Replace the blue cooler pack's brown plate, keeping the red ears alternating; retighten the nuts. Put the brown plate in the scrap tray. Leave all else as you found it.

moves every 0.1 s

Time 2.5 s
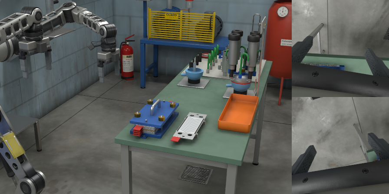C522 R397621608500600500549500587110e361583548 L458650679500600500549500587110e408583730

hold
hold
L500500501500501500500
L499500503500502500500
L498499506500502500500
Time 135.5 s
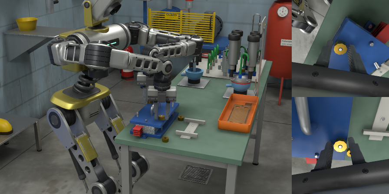C522 R515670614500600500600500506033e460595573 L503670658500600500600500507033e554618709

R500500500501442500500e499502499 L500500500500442500500
R500500500500445500500 L500501500500445500500
R500500500500466500500 L500500500500466500500
R500500500500493500467 L500500500500493500467
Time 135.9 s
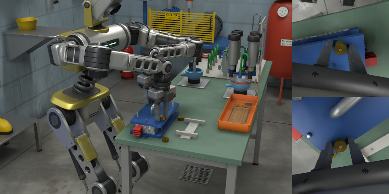C522 R515671614500600500570500572033e459596572 L503670658500600500569499572033e554621709

R500500500500523500500 L500500500500523500500
R500500500500547500500 L500500500500547500500
R500500500500557500500 L500500500500557501500
R500500500499559500500e501493502 L500500500500559501500e501490500
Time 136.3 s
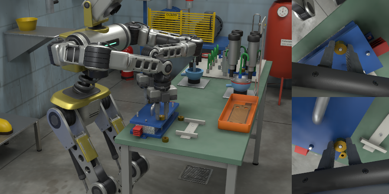C522 R515671614500600500598500522024e459595572 L503670658500600500597500522024e554620709

R500500500499559500500 L500500500500559500500
R500500500500559500500 L500500500500559500500
R500500500500559500500 L500500500500559500500
R500500500499558500500e503493504 L500500500500559500500
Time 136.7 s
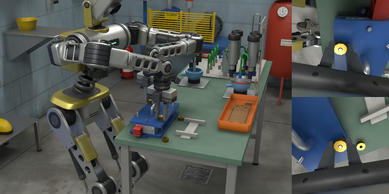C522 R515671614500600500577500437024e460593573 L503671658500600500578500437024e555616709

R500500500500558500500 L500500500500558500500
R500500500500559500500 L500500500500558500500
R500500500500559501500e502491504 L500500500500559500500
R501500500500559501500 L500500500500559500500
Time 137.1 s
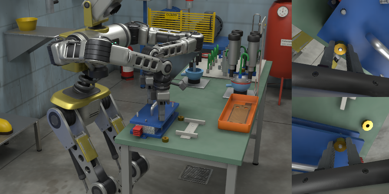C522 R515671614500600500499500400024e460590574 L503671658500600500500500400024e555614709

R501500500499559501500 L500500500500559500500
R501500500500559500500 L500500500500559500500e499492497
R500500500500558500500 L500500500500559500500
R500500500499558500500 L500500499500558500500
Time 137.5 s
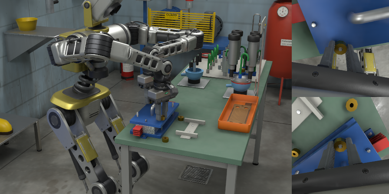C522 R515671614500600500421500438024e461587576 L503671658500600500421500438024e555611709

R500500500499559500500e503489506 L500500499500558500500
R500500500500559500500 L500500499500559500500
R500500500500559500500 L500500499500559500500
R500500500499555501500 L500500499500555500500
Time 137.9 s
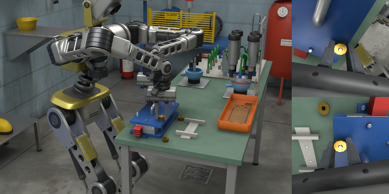C522 R515671614501600500403500523024e461583578 L503671658500600500403500523024e555610708

R500500500500534501500 L500500499500534500500
hold
hold
R500500500500500500500 L500500499500500500500
hold
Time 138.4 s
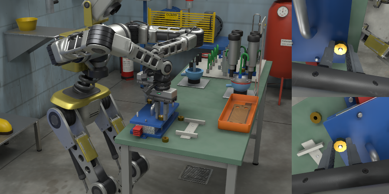C522 R515671614500600500414500551024e462581579 L503671658500600500414500551024e555609708

hold
R500500500500475500510 L500500499500475500510
R500500500500450500509 L500500499500450500509e500502500
R500500499500442500500 L500500500500441500500
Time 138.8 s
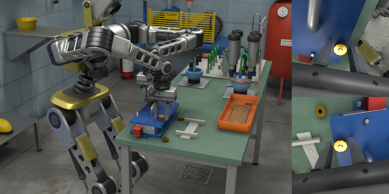C522 R515671614500600500401500516033e461583578 L503671658500600500401500517034e555610708

R500500500500442500500 L500500501500441500500
R500501500500442500500e499507497 L500500501500441500500
R500500500500441500500 L500500500500441500500
R500500500500441500500 L500500500500441500500e499502499
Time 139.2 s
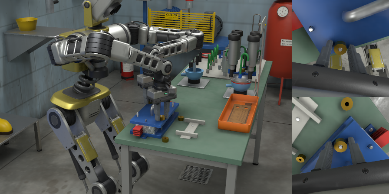C522 R515671614500600500426500433033e461587576 L503671658500600500426500433033e555612709

R500500500500441500500 L500500500500441500500
R500500499500441500500 L500500500500442500500
R500500500500442500500 L500500500500442500500
R500500500500442500500e499504498 L500500500500441500500
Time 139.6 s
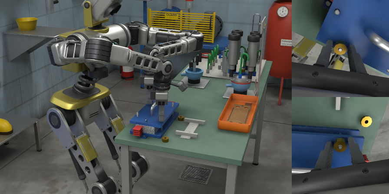C522 R515671614500600500506500400033e460591574 L503671658500600500506500400033e555614709

R500500501501441500500 L500500500500441500500
R500500500501441500500 L500500500500441500500
R500500499500442500500 L500501500500442500500
R500500500500442500500e500503499 L500500500500442500500
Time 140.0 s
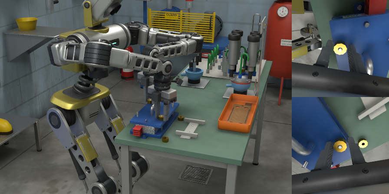C522 R515671614500600500582500442033e460594573 L504671658500600500582500443033e555617709

R500500500500441500500 L500500500500441500500
R500500500500441500500 L500500500500441500500e499503499
R500501500500441500500 L500500500500442500500
R500500500500441500500 L500500500500442500500
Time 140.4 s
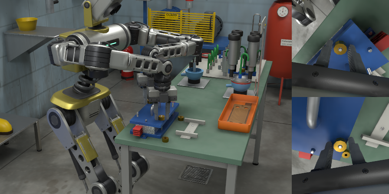C522 R515671614500600500596500528033e460596572 L504671658500600500596500528033e554619709

R500500500501446500500e499501499 L500500500500445500500
R500500500500467500500 L500500500500466500500
R500500500500493500467 L500500500500493500467
R500500501500523500500 L500500500500523500500
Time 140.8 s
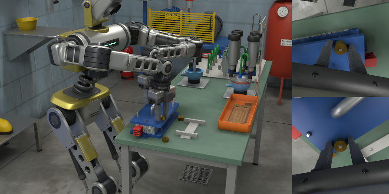C522 R515671614500600500571500571028e459596572 L504671658500600500570500571031e554621709

R500500500500547500500 L500500500500547500500
R500500500500557500500 L500500500500557500500
R500500500500559500500 L500500500500559500500
R500500500500559500500e501493502 L500500500500559500500e501491499
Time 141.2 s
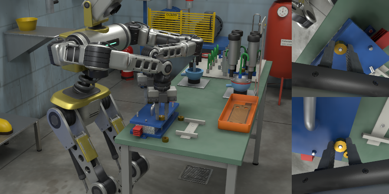C522 R515671614500600500600500499024e459595572 L503671658500600500600500500024e554619709

R500500500500558500500 L500500500501558500500
R500500500500558500500 L500500500501558500500
R500500500500559501500 L500500500500559500500
R500500500500559501500 L500500500500559500500
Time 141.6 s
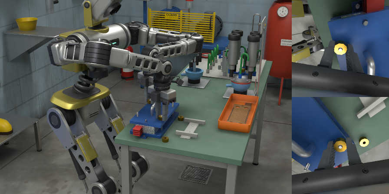C522 R515671614500600500562500421024e460593573 L503671658500600500562500422024e555616709

R500500500500559500500e503493504 L500500500500559500500
R500500500500559500500 L500500500500559500500
R500500500500559500500 L500500500501559500500
R500500500500558501500 L500500500501558500500e500492497
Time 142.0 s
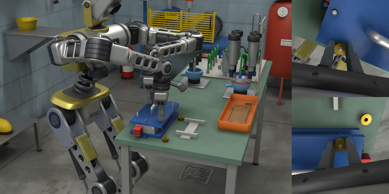C522 R515671614500600500476500403024e460590574 L503671658500600500477500403024e555614709

R500500500500558501500e503491505 L500500500500558500500
R500500500499559500500 L500500499500559500500
R500500500499559500500 L500500499500559500500
R500500500500559501500 L500500499500559500500
